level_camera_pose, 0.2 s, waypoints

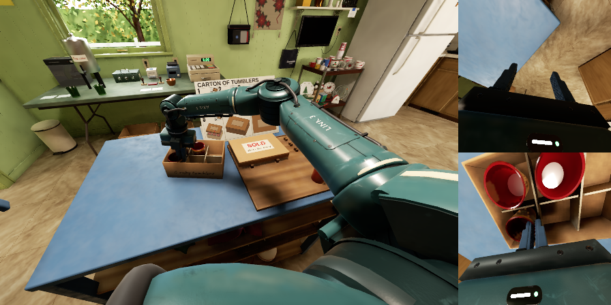R -182 400 441, -8 100 1, 100 8 -4, 5. L -480 276 137, -12 96 24, -75 7 -66, 68. Base. Head -27 40. Camera 474, 0 65 76, 100 0 0
R454600360492600501600508496005 L380569284488596524425507434068 B500500500 E500500

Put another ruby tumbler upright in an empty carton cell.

R454600360492600501600508496020
